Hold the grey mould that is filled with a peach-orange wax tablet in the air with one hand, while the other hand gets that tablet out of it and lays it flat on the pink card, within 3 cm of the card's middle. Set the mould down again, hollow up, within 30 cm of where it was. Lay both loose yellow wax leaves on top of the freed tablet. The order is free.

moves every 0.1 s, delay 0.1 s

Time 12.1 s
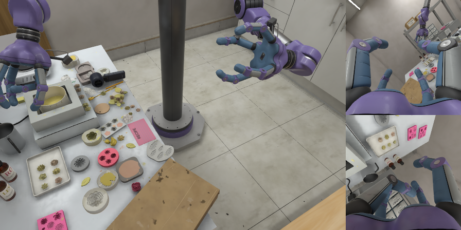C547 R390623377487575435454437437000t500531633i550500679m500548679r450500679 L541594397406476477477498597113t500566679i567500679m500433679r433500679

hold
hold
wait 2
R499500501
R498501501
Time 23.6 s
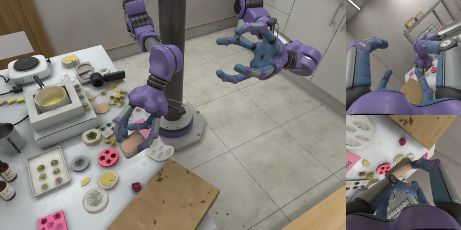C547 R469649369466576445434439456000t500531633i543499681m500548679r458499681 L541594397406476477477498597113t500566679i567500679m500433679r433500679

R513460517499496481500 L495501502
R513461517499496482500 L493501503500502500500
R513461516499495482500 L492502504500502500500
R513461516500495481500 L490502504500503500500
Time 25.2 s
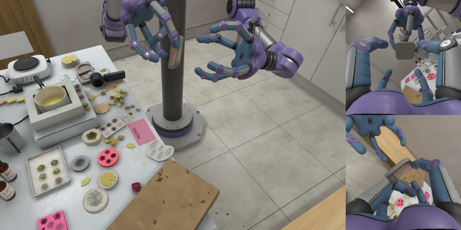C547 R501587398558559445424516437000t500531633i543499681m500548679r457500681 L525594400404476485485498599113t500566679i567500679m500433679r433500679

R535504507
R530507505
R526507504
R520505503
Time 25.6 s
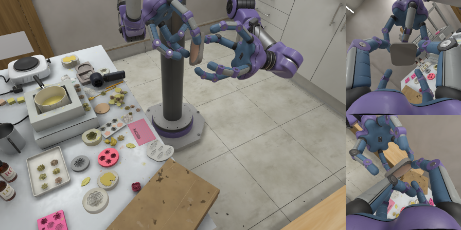C547 R514589401560558445425517436000t500531633i543499681m500548679r457500681 L525594400404476485485498599113t500566679i567500679m500433679r433500679

R516503502
R509501501
hold
hold
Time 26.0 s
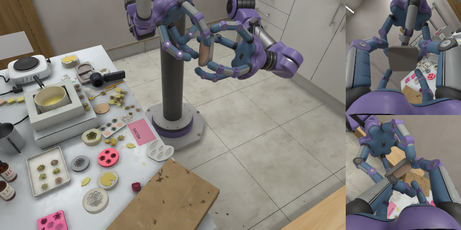C547 R518590401560558445425517436000t500531633i543499681m500548679r457500681 L525594400404476485485498599113t500566679i567500679m500433679r433500679

hold
hold
Lt500488500i488500500m500512500r512500500
hold
Lt500490500i489500500m500511500r511500500
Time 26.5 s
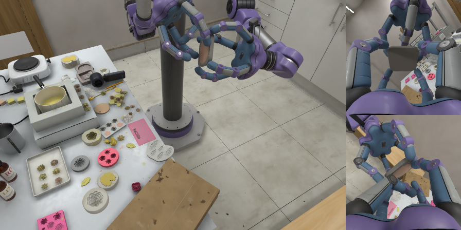C547 R518590401560558445425517436000t500531633i543499681m500548679r457500681 L525594400404476485485498599100t500559679i560500679m500440679r441500679

Lt500499499i497500499m500503499r501500499
Lt500496498i493500498m500507498r505500498
Lt500493497i489500497m500511497r509500497
Lt500492498r508500498
Lm501510498
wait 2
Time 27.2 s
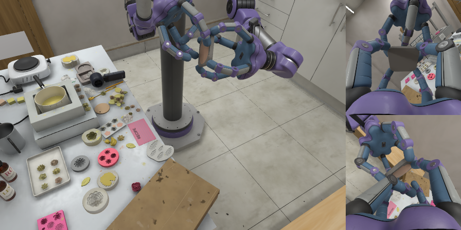C547 R518590401560558445425517436000t500531633i543499681m500548679r457500681 L525594400404476485485498599099t500559678i560500678m500441678r442500678

hold
Rt500486522i508500500m500494501r492500500
Ri507500500r493500500
Rt500484521i507500499m500493500r493500499
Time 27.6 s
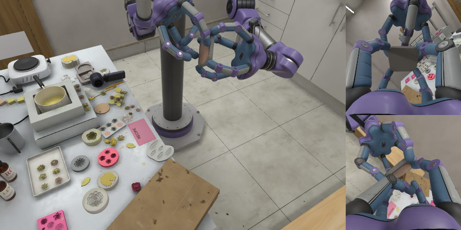C547 R518590401560558445425517436004t500521650i546499681m500544680r453500681 L525594400404476485485498599099t500559678i560500678m500441678r442500678

Rt500484518i505500499m500491499r496500499
Rt500486515i501501499r499500499
R500501500t500489511r500500499
hold
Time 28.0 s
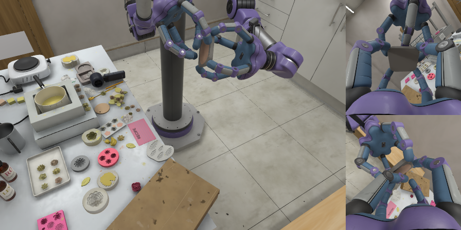C547 R518590401560558445425517436013t500503670i550500680m500536679r450500680 L525594400404476485485498599099t500559678i560500678m500441678r442500678

Rt500500498i500500499
Rt500500499
Rt500501499
Rt500501498
hold
Rt500501498
R500500499502499499500t500502497 L500500500501501500500
R499500497506498498500t500503497 L500500500504502501500
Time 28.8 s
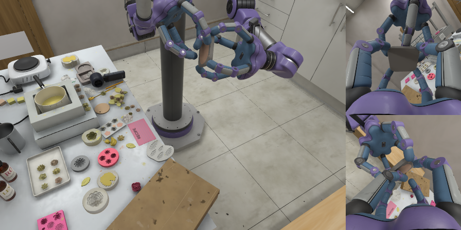C547 R518591401561558446425518436011t500504666i550500679m500535679r451500679 L525594400404476486486498599099t500559678i559500678m500441678r442500678

R497500496509497497500 L500500499507502501500
R497500496511496496500 L500500500509502501500
R498500496512495496500 L500499500509502501500t500493499i490501498m502510498
R497501495513495495500 L500500500510502501500
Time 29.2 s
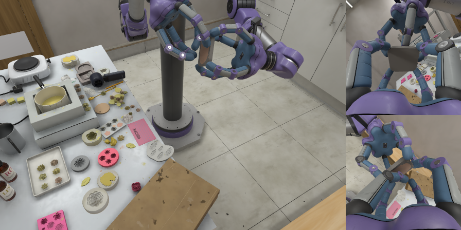C547 R518591400566562458430531436009t500507664i550500679m500535679r451500679 L525594400404476486489486598099t500559678i560500678m500441678r442500678

R497501496513496494500t500499501 L500500500511502501500
R497501496514496493500 L500500500511503501500
R498501496514496492500t500499501 L500500500511503501500
R497502496515496492500t500499501 L500499500512503500500
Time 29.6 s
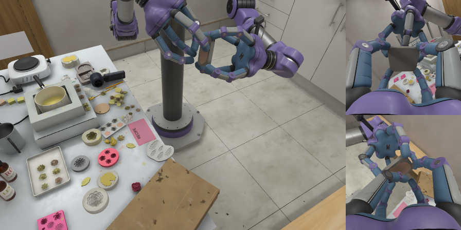C547 R517591399574563475438550440009t500506665i550500679m500535679r451500679 L525594400404477486493470595099t500559679i560501678m500441678r442500678

R497502497515496491500t500499502 L500499500513503500500
R497502497515496490500t500500501 L500499500512503500500
R497503497515497490500t500502498 L500500500512503500500
R498502498515498490500t500501498 L500499500513502500500
